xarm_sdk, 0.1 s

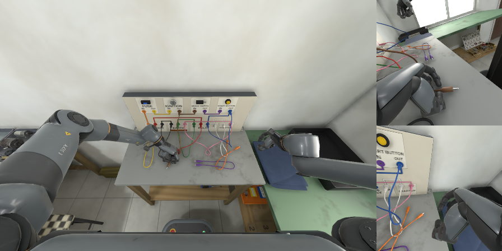R 471 -353 167, 13 35 -93, 81 -57 -10, 11, tips 17 27 108, 26 65 109, 6 44 75, -13 40 66. L 453 106 -1, -36 3 -93, 3 100 2, 4, tips 18 -32 107, 25 -61 109, 6 -44 75, -13 -40 66. Base. Head 0 49. Camera 127 0 699, 66 0 -75, 0 -100 0
right.set_servo_cartesian([470.9, -353.1, 167.1, -173.6, -21.1, 52.6])
right.set_gripper_position(98)
right.move_thumb(17.4, 27.0, 107.6)
right.move_index(25.6, 65.1, 108.9)
right.move_middle(5.6, 44.0, 75.0)
right.move_ring(-13.1, 40.2, 66.4)
left.set_servo_cartesian([453.3, 105.6, -1.4, 178.9, -21.1, 178.6])
left.set_gripper_position(32)
left.move_thumb(18.0, -32.5, 107.0)
left.move_index(25.2, -61.3, 109.2)
left.move_middle(5.6, -43.9, 74.6)
left.move_ring(-13.1, -40.2, 66.4)
base.move(0.0, 0.0, 0.0)
head.move(0.1, 48.7)

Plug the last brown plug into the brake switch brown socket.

right.set_servo_cartesian([472.0, -352.9, 166.8, -173.6, -21.0, 52.6])
right.set_gripper_position(99)
right.move_thumb(17.4, 26.9, 107.6)
right.move_index(25.5, 65.5, 108.9)
right.move_middle(5.6, 43.8, 75.4)
right.move_ring(-13.3, 40.0, 65.9)
left.set_servo_cartesian([452.3, 108.0, -5.0, 179.0, -21.3, 178.5])
left.set_gripper_position(6)
left.move_thumb(16.5, -34.5, 108.5)
left.move_index(24.7, -56.8, 109.1)
left.move_middle(5.6, -43.9, 74.7)
left.move_ring(-13.2, -40.3, 66.4)
head.move(0.2, 48.7)
